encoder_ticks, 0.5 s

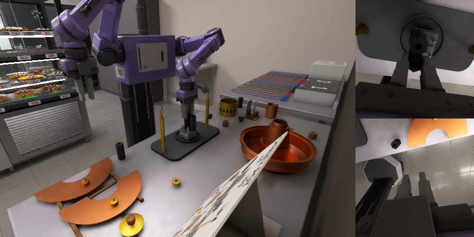R joints 157 -13 -44 117 49 -68 -43, 380 -440 272, 1 0 -100, 10 -100 0, 18. L joints 103 5 67 86 81 83 58, 465 -54 119, 1 0 -100, 11 -99 0, 25. Torso joints 725. Base. Camera 1035 -588 455, -70 58 -41, 65 76 -2
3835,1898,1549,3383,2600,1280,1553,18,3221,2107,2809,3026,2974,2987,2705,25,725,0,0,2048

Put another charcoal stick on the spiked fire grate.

3836,1898,1548,3383,2600,1280,1553,18,3245,2122,2819,3047,2982,3004,2701,40,725,0,0,2048
